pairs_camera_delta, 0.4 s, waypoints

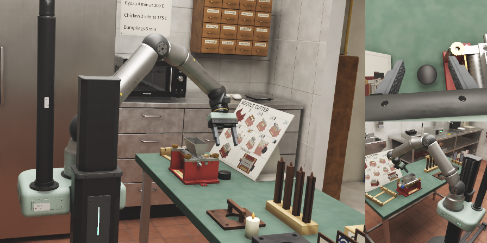R 171 82 1866, 14 90 -42, -94 -1 -34, 66. Camera 1407, 7 -98 -18

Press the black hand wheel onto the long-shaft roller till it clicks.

position x=-2 y=+85 z=+16 rotation rx=+0.4 ry=+0.1 rz=-0.4
